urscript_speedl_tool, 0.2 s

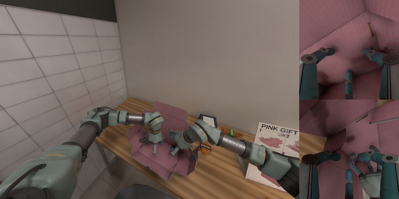R 142 541 366, -30 89 34, -95 -31 -2, 46, tips 0 -31 133, 27 16 133, -27 15 132. L 31 611 402, 1 100 0, -87 0 50, 80, tips 0 48 146, 42 -23 145, -40 -24 146. Base. Camera 1427, 0 52 85, 100 0 0

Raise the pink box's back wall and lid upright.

speedl(in_tool([0.040, 0.020, 0.011, 0.00, 0.00, 0.00]), a=5) # right
rq_move(171) # right
set_thumb([0.000, 0.000, 0.000]) # right
set_index([0.000, 0.000, 0.000]) # right
set_middle([0.000, 0.000, 0.000]) # right
speedl(in_tool([0.000, 0.000, 0.000, 0.00, 0.00, 0.00]), a=5) # left
rq_move(117) # left
set_thumb([0.000, 0.024, -0.002]) # left
set_index([0.027, -0.015, 0.002]) # left
set_middle([-0.029, -0.013, 0.002]) # left
set_base([0.000, 0.000, 0.00])
